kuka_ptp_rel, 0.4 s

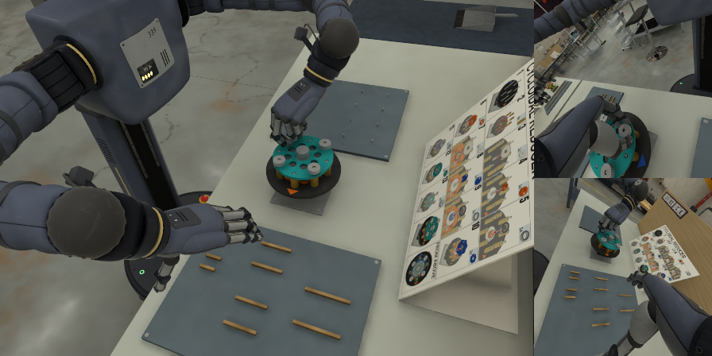R joints 113 65 -102 79 128 -79 -57, 540 -360 192, 0 0 -100, 34 94 0, 96, tips 15 -26 115, 21 119 115, 4 121 117, -12 121 113, -28 117 92. L joints 87 25 -79 86 118 -79 -58, 482 2 113, 0 0 -100, 48 88 0, 17, tips 15 -30 124, 24 -63 125, 6 -62 125, -10 -42 56, -22 -42 51. Torso joints 644. Base. Camera 830 -571 707, -41 55 -73, 85 51 -9

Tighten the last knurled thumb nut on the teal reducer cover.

R: PTP_REL {A1 -0.19, A2 0.08, A3 -0.08, A4 0.30, A5 -0.09, A6 0.34, A7 0.02}
L: PTP_REL {A1 -0.59, A2 -0.32, A3 0.49, A4 -0.55, A5 -0.06, A6 -1.04, A7 -1.35}
L: GRIP(23.2)
L: SET_thumb({thumb_x 0.3, thumb_y 11.6, thumb_z 2.4})
L: SET_index({index_x 0.9, index_y -9.1, index_z 1.6})
L: SET_middle({middle_x 0.0, middle_y -8.3, middle_z 2.1})
L: SET_ring({ring_x 0.0, ring_y 1.2, ring_z 0.3})
SET_torso({t1 2.6})
